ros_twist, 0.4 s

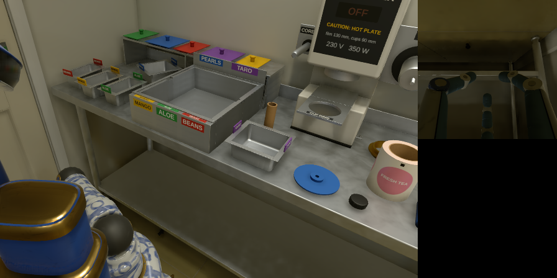R 438 281 272, 70 -42 -58, 70 59 40, 47, tips 0 -31 146, 27 16 146, -27 16 147. Base. Camera -453 -262 1425, 83 1 -56, 5 -100 5

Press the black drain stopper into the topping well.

twist: {linear: {x: 0.000, y: 0.000, z: 0.000}, angular: {x: 0.00, y: 0.00, z: 0.00}}
gripper: {position: 0.047}
thumb: {thumb_x: 0.000, thumb_y: 0.000, thumb_z: 0.000}
index: {index_x: 0.000, index_y: 0.000, index_z: 0.000}
middle: {middle_x: 0.000, middle_y: 0.000, middle_z: 0.000}
cmd_vel: {linear: {x: 0.080, y: 0.036}, angular: {z: 0.000}}
